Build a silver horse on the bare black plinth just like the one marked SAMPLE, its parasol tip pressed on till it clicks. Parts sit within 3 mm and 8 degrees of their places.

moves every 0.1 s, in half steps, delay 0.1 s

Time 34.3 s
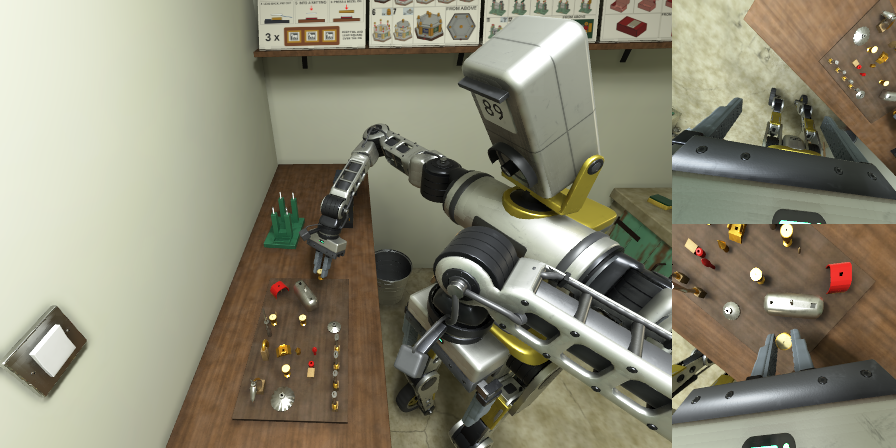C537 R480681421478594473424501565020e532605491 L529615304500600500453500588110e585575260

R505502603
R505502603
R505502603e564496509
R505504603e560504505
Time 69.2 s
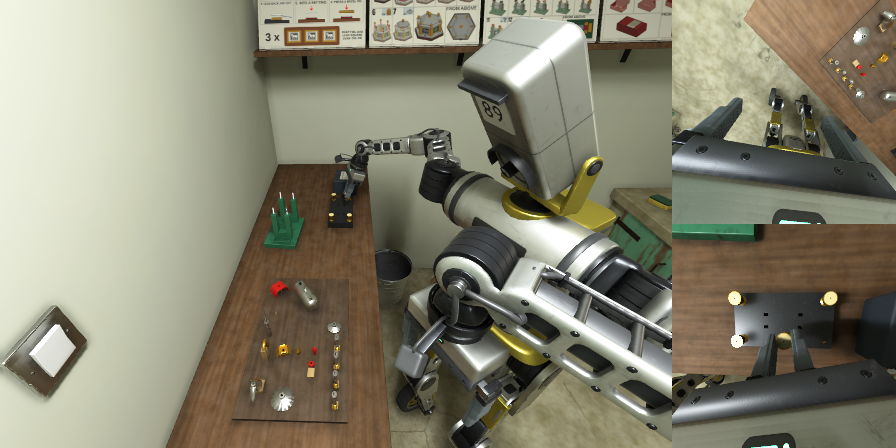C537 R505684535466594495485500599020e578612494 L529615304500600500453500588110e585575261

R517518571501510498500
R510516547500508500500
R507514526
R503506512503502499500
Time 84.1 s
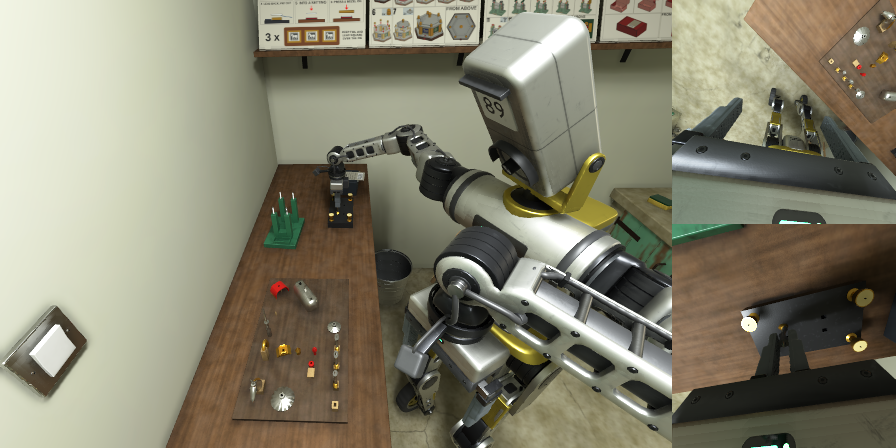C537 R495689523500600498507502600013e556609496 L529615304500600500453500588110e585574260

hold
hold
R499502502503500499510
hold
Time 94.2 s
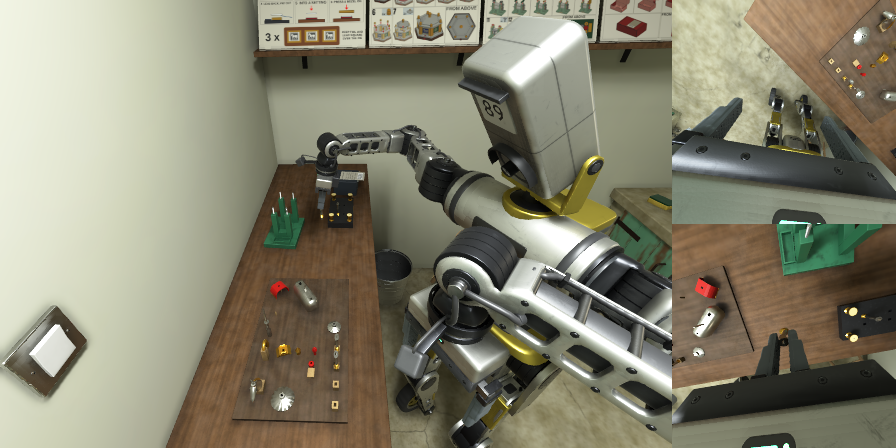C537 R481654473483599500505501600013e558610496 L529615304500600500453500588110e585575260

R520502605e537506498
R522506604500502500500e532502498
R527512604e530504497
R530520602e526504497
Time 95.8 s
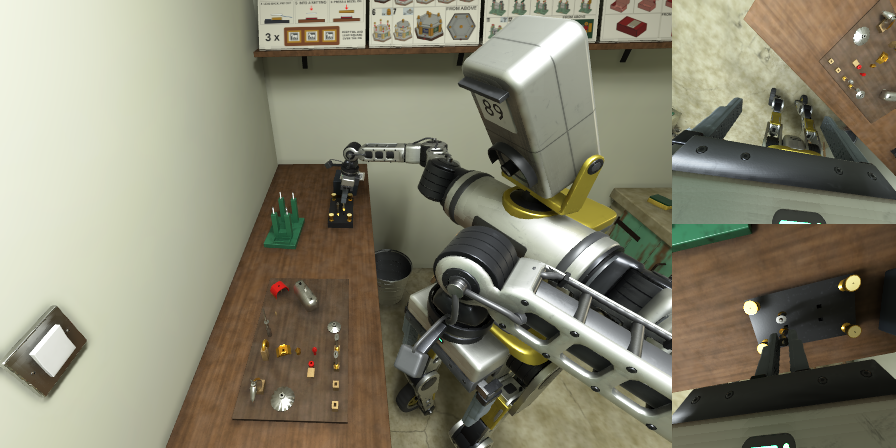C537 R501684522483599500506501600013e576620493 L529615304500600500453500588110e585575260

R499506502502500501500
R499514502
R500518500502500501500
R498518499
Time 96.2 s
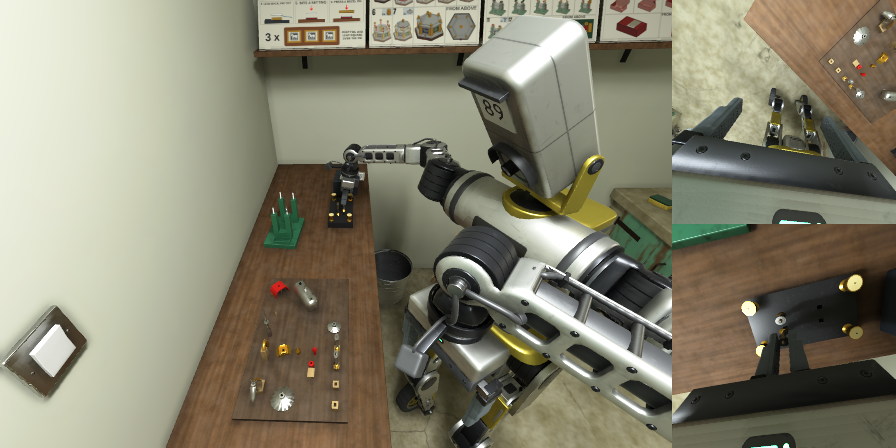C537 R501686523483598501506500600013e576621493 L529615304500600500453500588110e585575260

R499518502
R500516504
R501512503
R501508503
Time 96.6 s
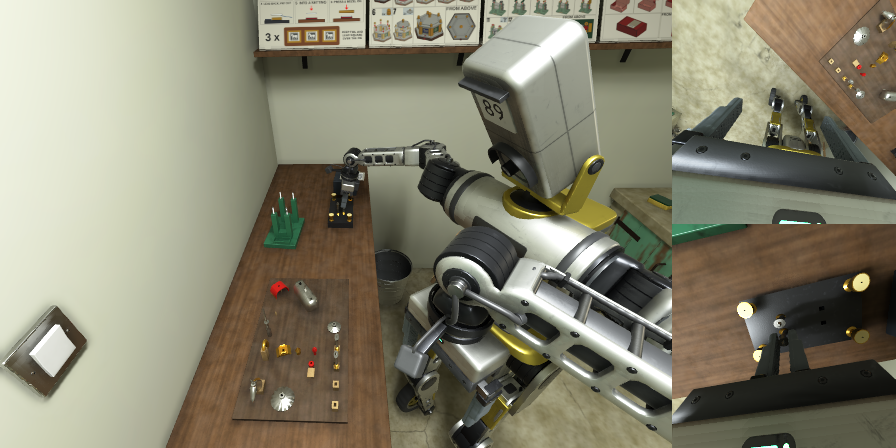C537 R501689523482598501506500600014e575622493 L529615304500600500453500588110e585575260

hold
hold
R499500502500500500511
hold
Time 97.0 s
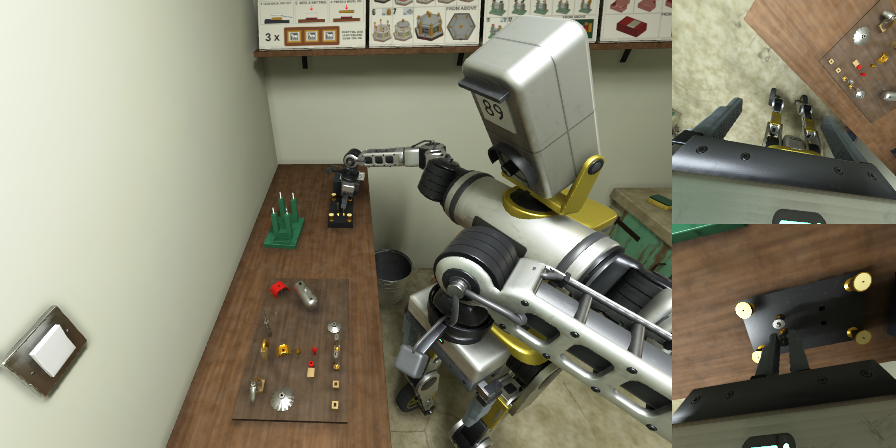C537 R501690523482598501506500600013e575622493 L529615304500600500453500588110e585575260

hold
hold
hold
R500488500
R500474500
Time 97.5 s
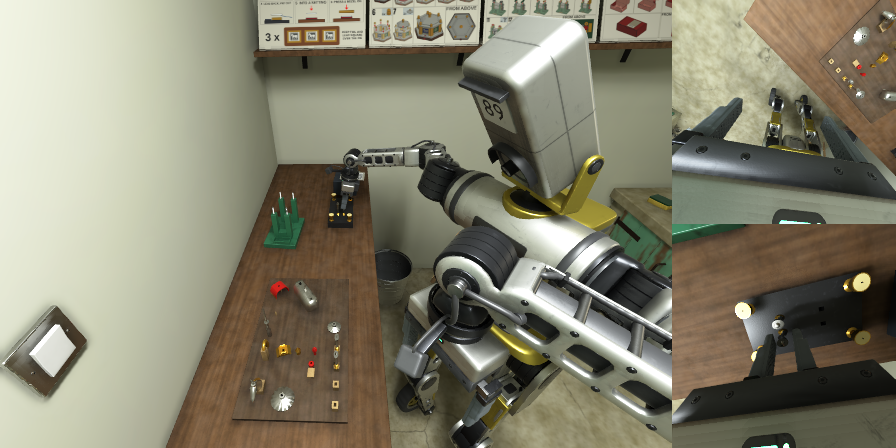C537 R501690523482598501506500600024e575622493 L529615304500600500453500588110e585575260

R501464498e506492501
R496460498500500500513e504494500
R480466490
R460474476
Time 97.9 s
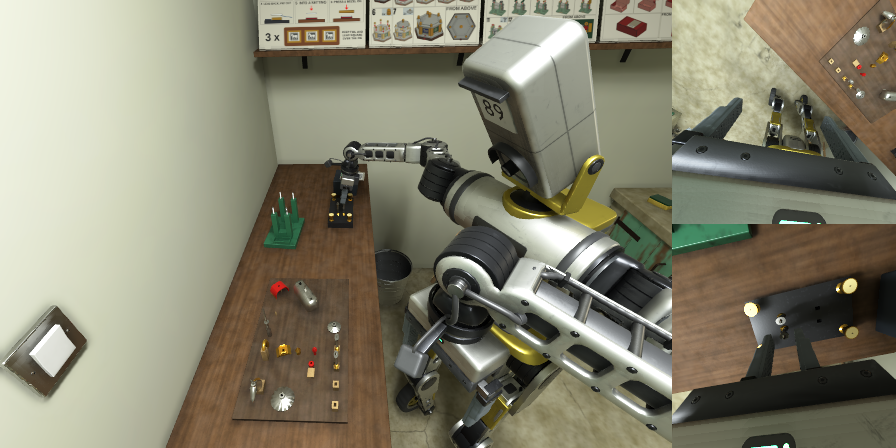C537 R500682523482598501506500600038e576620493 L529615304500600500453500588110e585575260

R451478449502500501500
R452480425501500503500e480496504
R457484410e486502502
R465488403499500502500e483500503
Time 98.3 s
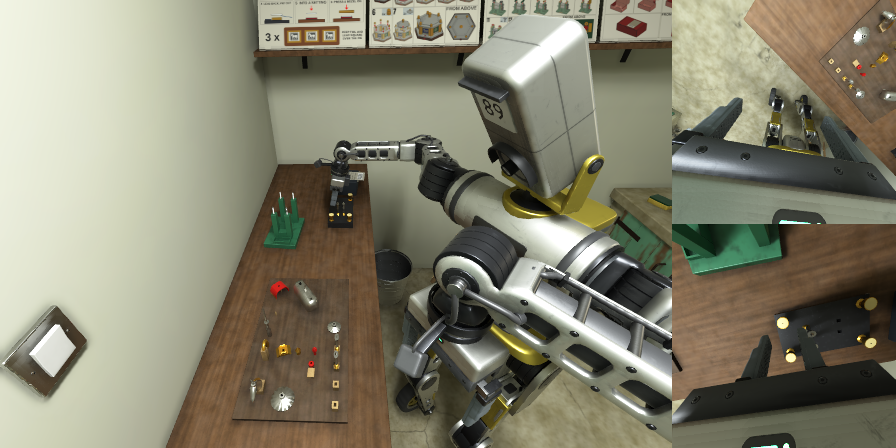C537 R489677510481598502506499600037e571618494 L529615304500600500453500588110e585575260

R471490399498500504500e486498502
R477492397e481498502
R479494396500498504500e472496502
R481496397e470498503
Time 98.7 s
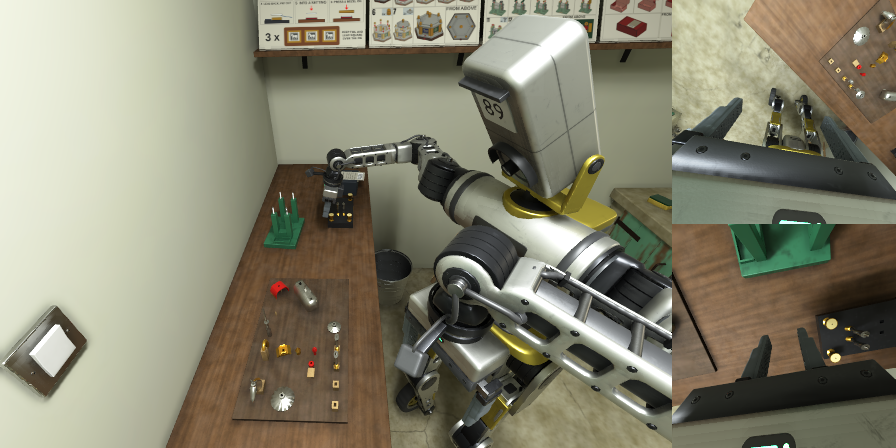C537 R483675487479598502506499600037e567618495 L529615304500600500453500588110e585575260

R484498396499500502500e461496503
R487498395498500504500e455498500
R488498396e447494499
R490500397499500502500e436486498
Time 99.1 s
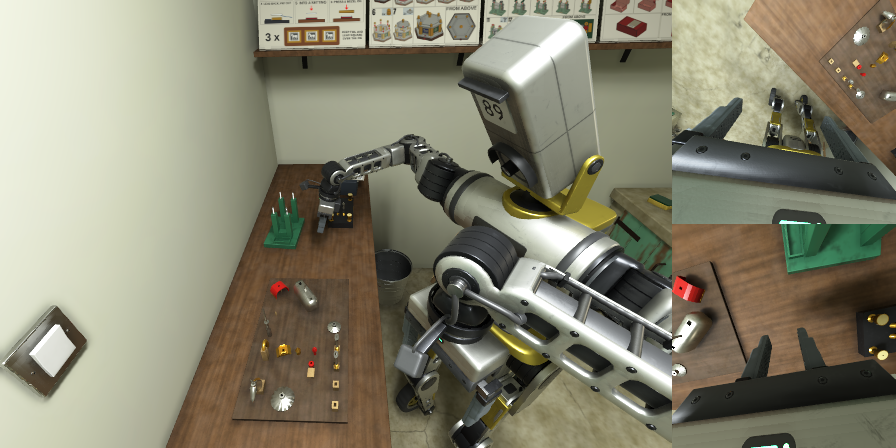C537 R479674464476597502505499600037e558617495 L529615304500600500453500588110e585575260

R491500395499500502500e426484493
R494500395498500504500
R496500395
R496502398501500503500
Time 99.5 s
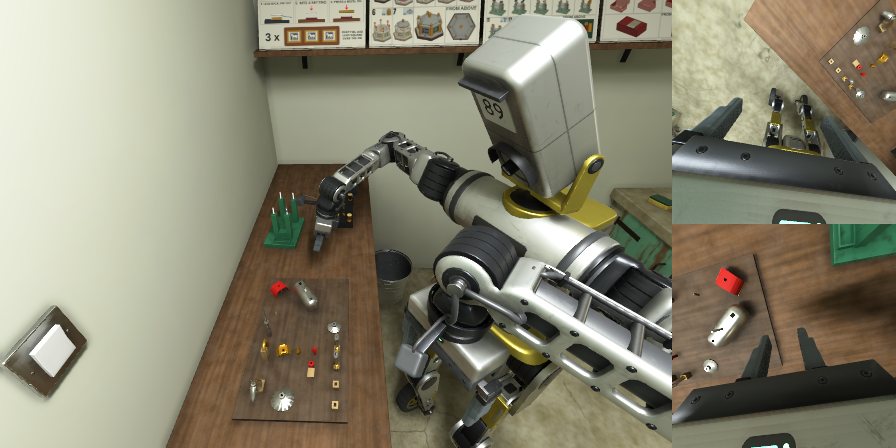C537 R477674441474597502505500600037e542613494 L529615304500600500453500588110e585575260

R497504396501500503500
R500504395498500504500
R502504396
R504504397499500502500
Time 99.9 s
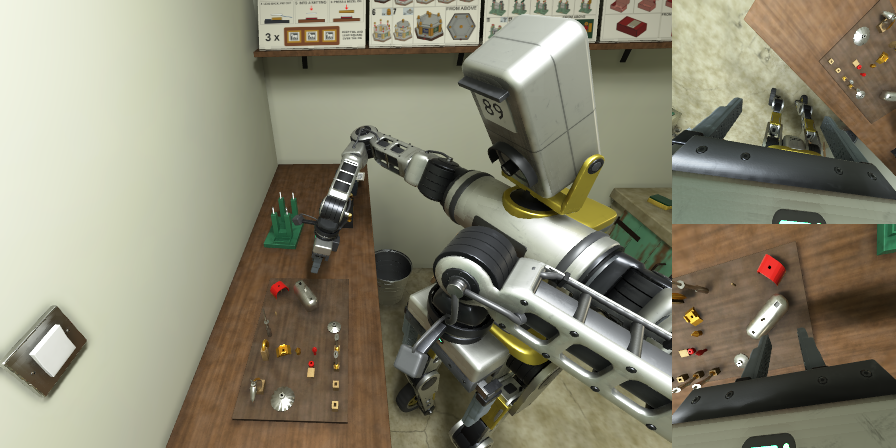C537 R477675418472596502505499600037e519604484 L529615304500600500453500588110e585575260

R505504395498498504500
R506504396
R508506397499500502500
R511508396501500503500
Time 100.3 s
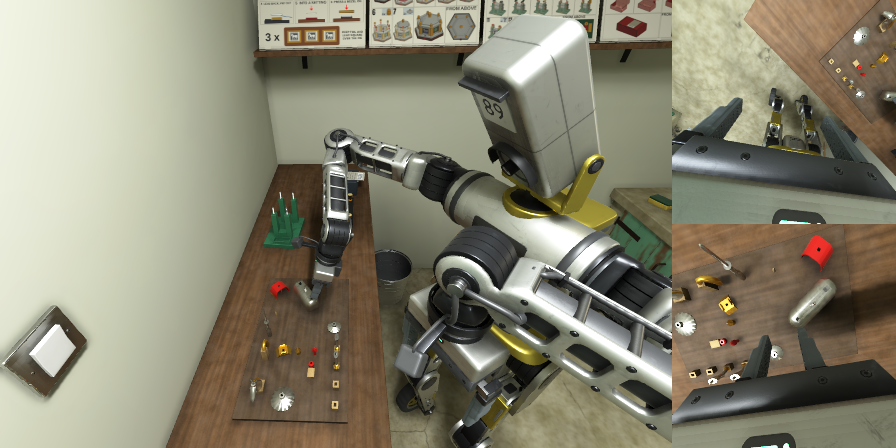C537 R478676395470595502505500600037e499599464 L529615304500600500453500588110e585575260

R515508396500500504500
R519508398
R524510401498498504500e476502390
R531512409
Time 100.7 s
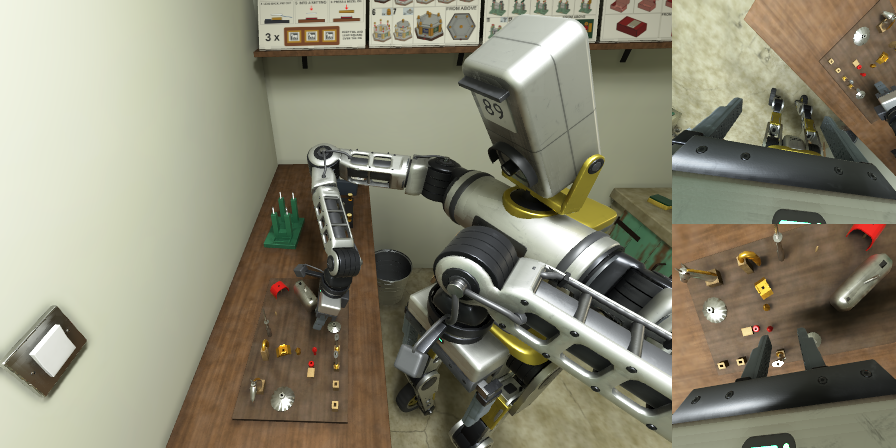C537 R481678371468595502505499600037e487599439 L529615304500600500453500588110e585575260

R536512426499500502500
R540514446
R533512469
R524508487
